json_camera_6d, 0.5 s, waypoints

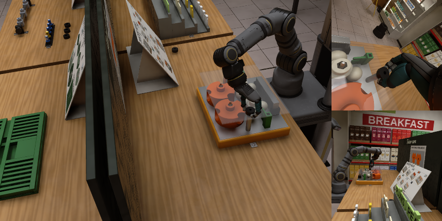R 292 2 1169, 8 73 68, 69 45 -56, 26, tips 13 20 105, 17 61 106, 3 57 105. Base. Camera 949, -8 -74 -67
{"arm": {"position": [0.292, 0.002, 1.169], "rotation": [0.715, -0.515, 0.472, 0.694, 0.448, -0.563], "gripper": 0.026, "thumb": [0.013, 0.020, 0.105], "index": [0.017, 0.061, 0.106], "middle": [0.003, 0.057, 0.105]}, "base": [0.000, 0.000, 0.000]}

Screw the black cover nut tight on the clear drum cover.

{"arm": {"position": [0.294, 0.000, 1.171], "rotation": [0.881, 0.264, -0.394, -0.467, 0.627, -0.624], "gripper": 0.008, "thumb": [0.015, 0.035, 0.101], "index": [0.018, 0.049, 0.103], "middle": [0.003, 0.052, 0.104]}, "base": [0.000, 0.000, 0.000]}
